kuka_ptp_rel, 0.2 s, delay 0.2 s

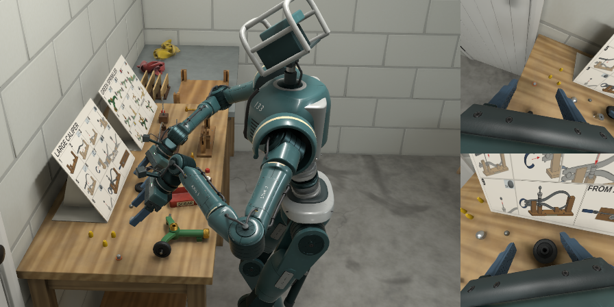R joints 56 39 -80 105 28 -53 -128, 537 -85 53, 64 31 -71, 44 -90 0, 89. L joints 40 66 -42 131 40 -80 -117, 473 288 183, 67 6 -74, 13 -99 4, 78. Torso joints 439. Base. Camera 156 1522 1111, 3 -86 -51, -100 -4 1

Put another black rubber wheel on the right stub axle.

R: PTP_REL {A1 -0.13, A2 -0.06, A3 -0.17, A4 -0.21, A5 -0.27, A6 0.25, A7 0.16}
L: PTP_REL {A1 0.10, A2 0.03, A3 0.02, A4 -0.05, A5 0.16, A6 0.05, A7 -0.27}
